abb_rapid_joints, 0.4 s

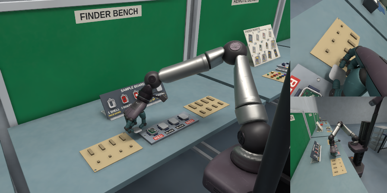R joints 33 51 74 100 -23 45 -52, 466 229 34, 0 -3 -100, -2 100 -3, 17, tips 17 24 107, 17 68 108, 6 45 64, -10 42 58, -22 41 52. Torso joints 523. Base. Camera -222 682 625, 72 -53 -46, -60 -80 -1
MoveAbsJ [33.2,51.3,73.9,99.8,-23.4,45.3,-52.2], vmax, fine, tool0;
g_MoveTo 17.5;
Set_thumb [17.1,23.9,107.0];
Set_index [17.2,68.1,107.7];
Set_middle [6.3,44.8,64.1];
Set_ring [-10.5,41.8,57.6];
Set_little [-21.7,40.9,52.2];
Set_torso [523.0];
Set_base [0.0,0.0,0.0];

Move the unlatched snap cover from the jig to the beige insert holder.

MoveAbsJ [21.3,55.2,69.3,91.6,-26.4,44.3,-48.5], vmax, fine, tool0;
g_MoveTo 2.3;
Set_thumb [17.0,28.1,104.9];
Set_index [18.3,63.7,106.1];
Set_middle [6.3,44.8,64.2];
Set_ring [-10.7,42.0,57.5];
Set_little [-21.0,40.1,52.7];
